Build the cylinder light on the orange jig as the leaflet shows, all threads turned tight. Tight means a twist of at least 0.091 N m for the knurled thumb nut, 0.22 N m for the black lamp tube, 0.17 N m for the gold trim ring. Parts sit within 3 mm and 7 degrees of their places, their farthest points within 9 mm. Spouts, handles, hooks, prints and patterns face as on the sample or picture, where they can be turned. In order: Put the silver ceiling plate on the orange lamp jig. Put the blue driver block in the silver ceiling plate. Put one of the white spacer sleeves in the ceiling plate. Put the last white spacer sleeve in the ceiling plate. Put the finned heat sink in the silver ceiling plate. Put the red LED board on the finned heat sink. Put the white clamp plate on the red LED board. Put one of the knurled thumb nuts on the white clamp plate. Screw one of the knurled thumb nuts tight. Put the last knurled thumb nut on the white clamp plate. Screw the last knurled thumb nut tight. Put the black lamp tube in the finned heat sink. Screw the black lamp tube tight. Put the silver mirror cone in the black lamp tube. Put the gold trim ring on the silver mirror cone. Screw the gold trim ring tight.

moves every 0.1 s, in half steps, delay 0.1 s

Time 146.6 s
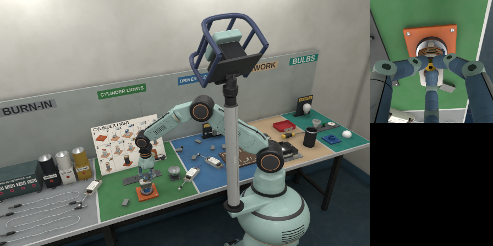C529 R442743539500600499452499412009t500487645i510505645m489507645e516635527

R500500500500612500500
R500500500500612500500
R501498502500612500500
R501498502500612500500
R500500500500614500500
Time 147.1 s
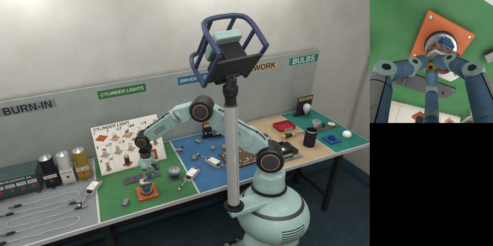C529 R442743539500600499400500498009t500487645i510505645m489507645e516635527

R500500500500612500500i487496493m512490492
R500498500500614500500
R502498499500614500500
R502500499500610500500
R501498502500612500500
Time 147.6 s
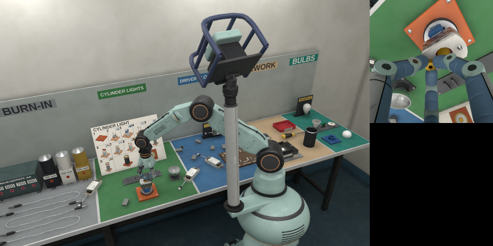C529 R442743539500600499449501586009t500487645i510505645m489507645e516635527

R501498502500614500500
R500500500500612500500
R500500500500612500500i487497493
R502498499500614500500
R502498499500614500500
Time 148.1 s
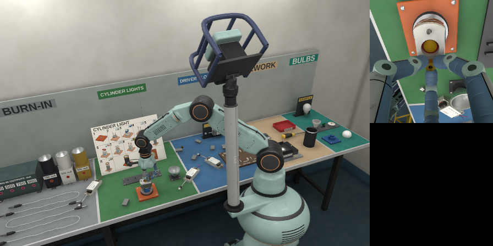C529 R442743539500600499549501587009t500487645i510505645m489506645e516635527

R500500500500614500500
R500500500500612500500
R500498500500604500500t500507497i490497496m509493495
R500498500500564500500t500502499i497499498m503498498
R500498500500522500500t500499500i501501500m499500500
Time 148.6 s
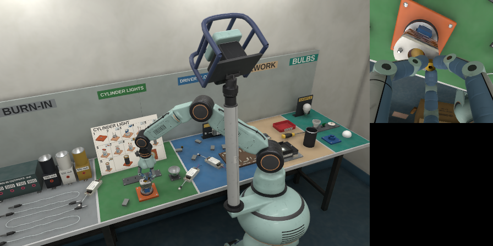C529 R442743539500600499600500506010t500487645i510506645m488507646e516635527

Rt500497500i503502500m497501500
Rt500496500i503502500m497502500
hold
Ri503502500m498501500
Rt500498500i503502500m498501500
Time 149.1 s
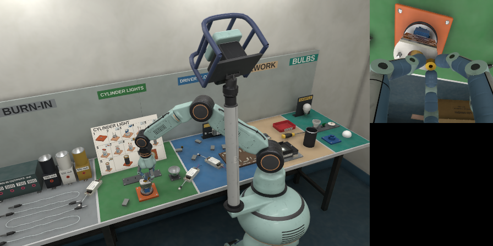C529 R442743539500600499600500502019t500482646i514508645m485509646e516635527

Rt500498501i503502501m498501501
R499500498i503502501
R499498498500492500500
R499498498500454500500
R500498500500412500500
R500500500500390500500
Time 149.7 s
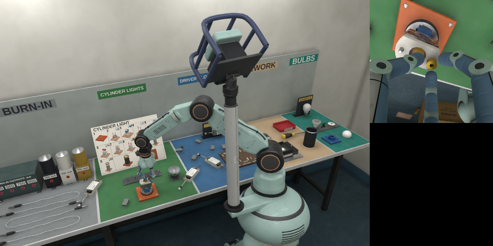C529 R442743539500600499589500546024t500480647i517510646m483510647e516635527

R500500500500388500500
R500500500500388500500
R500500500500388500500
R500500500500386500500
R500500500500386500500
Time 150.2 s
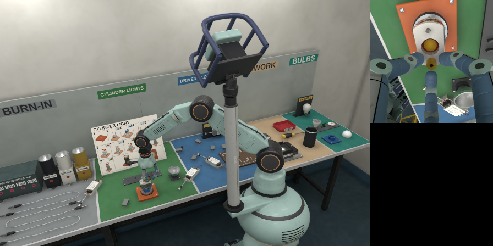C529 R442743539500600499514501599024t500480647i517510646m483510647e516635527

R500500500500388500500
R500500500498386501500
R500500500498386501500
R501500502500388500500
R500500500500388500500
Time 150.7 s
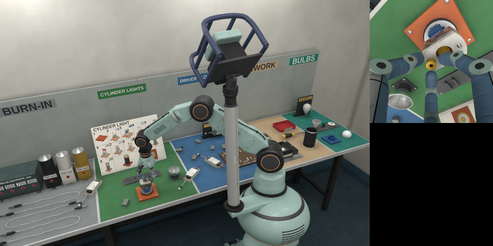C529 R442743539500600499420501560024t500480647i517510646m483510647e516635527

R500500500500388500500
R500500500500386500500
R500500500500388500500
R500500500500388500500
R500500500501388502500
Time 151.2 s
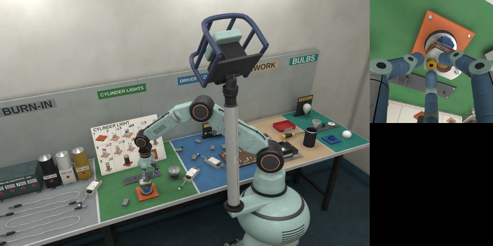C529 R442743539500600499409500459024t500480647i517510646m483510647e516635527

R500500500501388502500
R500500500500388500500
R500500500500386500500
R500500500500388500500
R500500500500388500500
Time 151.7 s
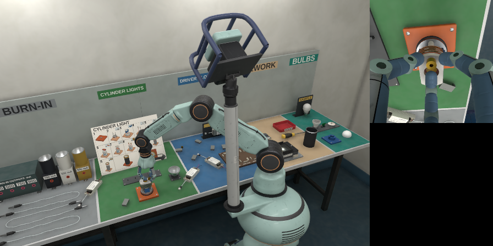C529 R442743539500600499491499400024t500480647i517510646m483510647e516635527

R500500500500386500500
R500500500500386500500
R500500500501394502500
R500500500501434502500
hold
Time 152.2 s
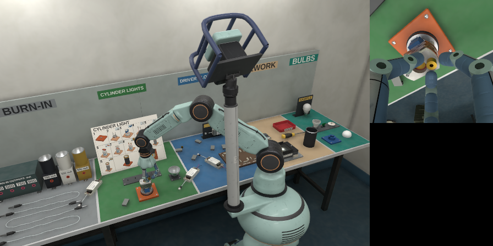C529 R442743539500600499574500433024t500480647i517510646m483510647e516635527

R500500500500496500500
hold
hold
R500502500
R500504500t500505500i496498500m505497500
R500504500
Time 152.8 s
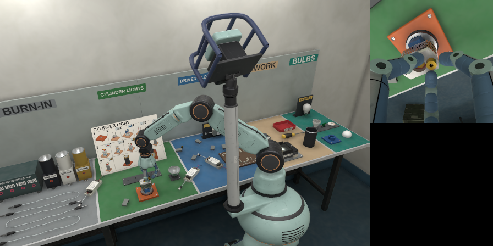C529 R442743539500600499575500434024t500480647i517510646m483510647e516635527

Rt500505500i496498500
Rt500504500i496497500m504498500
Rt500502499i497498499m504498498
Rt500506497i492495496m509495495
Rt500508495i490494494m512493493
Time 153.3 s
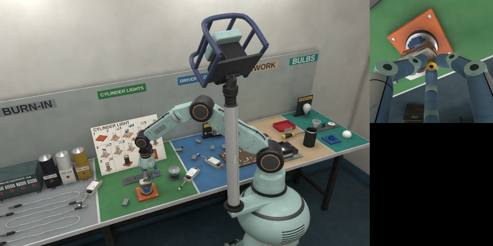C529 R442743539500600499575500434011t500486646i512507646m489506646e516635527

Rt500508496m511494494
Rt500508496
hold
Ri491496495
R500498500500510500500
R500498500500550500500
R500498500500592500500
R500498500500612500500i490496495m511492494
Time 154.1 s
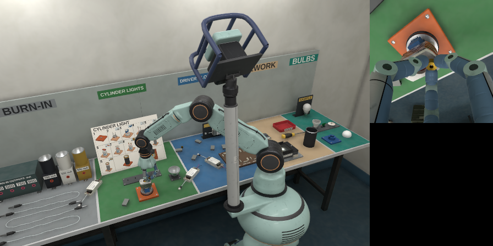C529 R442744539500600499556499417010t500487645i512506645m489507646e516635527

R500500500500618500500t500509496i488495494m512491493
R500500500499618498500t500510495i486494492m514490491
R500498500499618498500t500511495
R500498500500618500500m514490490
R500498500500616500500i486495492
